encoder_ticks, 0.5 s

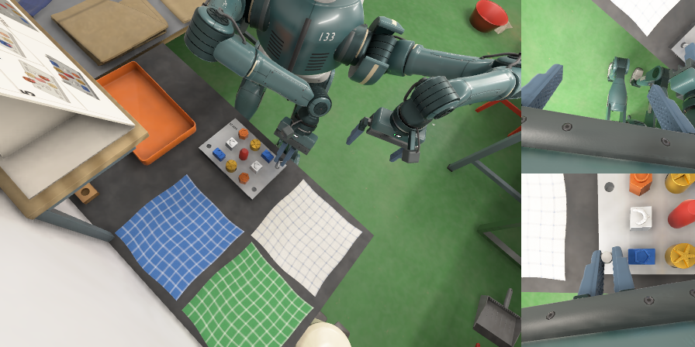R joints 113 -5 -107 104 -98 81 122, 399 73 73, 48 -11 -87, -23 -97 0, 13. L joints 150 58 -123 114 -56 97 -131, 356 270 237, 0 0 -100, 0 -100 0, 110. Torso joints 255. Base. Camera 769 12 800, -39 2 -92, -33 93 16
3334,1986,828,3226,935,2974,3442,13,3750,2708,647,3346,1410,3150,559,110,255,0,0,2048

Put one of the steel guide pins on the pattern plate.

3325,1981,819,3222,926,2969,3446,0,3750,2709,647,3346,1410,3150,559,110,255,0,0,2048
